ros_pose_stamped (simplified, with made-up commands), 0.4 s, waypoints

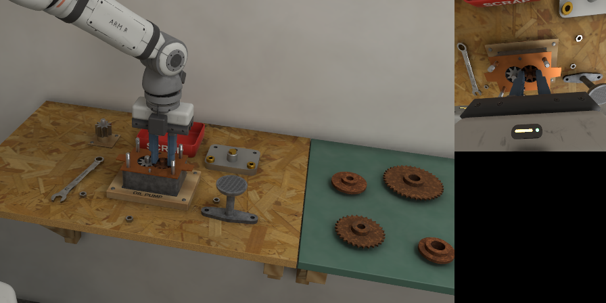R 485 -225 78, 0 0 -100, 17 -99 0, 23. Camera -359 -632 685, 81 26 -53, 34 -94 6
pose: {position: {x: 0.4852, y: -0.2249, z: 0.0780}, orientation: {x: -0.996, y: -0.084, z: 0.002, w: 0.002}}
gripper: {position: 0.0227}

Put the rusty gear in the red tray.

pose: {position: {x: 0.4853, y: -0.2248, z: 0.0777}, orientation: {x: -0.996, y: -0.084, z: 0.002, w: 0.002}}
gripper: {position: 0.0000}
